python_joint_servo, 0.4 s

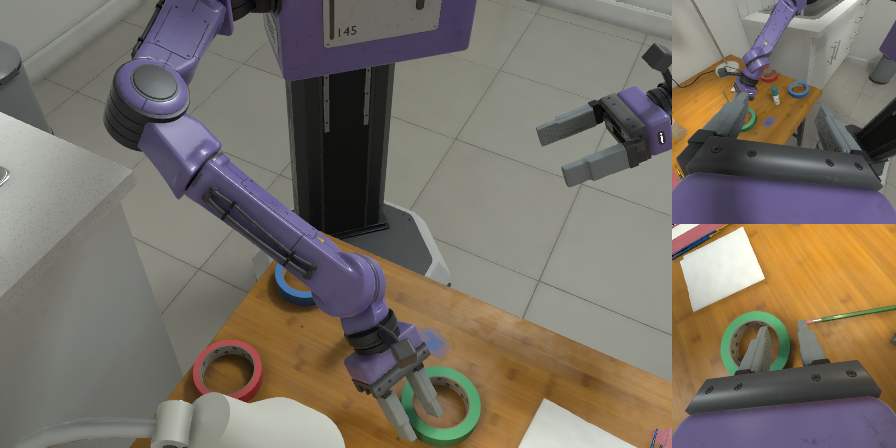R joints 93 33 62 80 57 31 37, 689 -126 43, 62 29 -73, 42 -91 0, 39. L joints 141 39 24 98 46 -74 74, 500 113 287, -11 -92 -38, -94 21 -25, 94. Torso joints 676. Camera 1023 -336 887, -62 18 -76, 28 96 0
right.servo_j([1.615, 0.573, 1.079, 1.405, 0.994, 0.538, 0.649])
right.gripper.move(0.039)
left.servo_j([2.456, 0.680, 0.416, 1.705, 0.803, -1.295, 1.300])
left.gripper.move(0.094)
torso.move(0.676)

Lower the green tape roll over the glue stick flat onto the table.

right.servo_j([1.573, 0.553, 1.081, 1.372, 0.955, 0.513, 0.686])
left.servo_j([2.456, 0.680, 0.416, 1.706, 0.803, -1.295, 1.300])
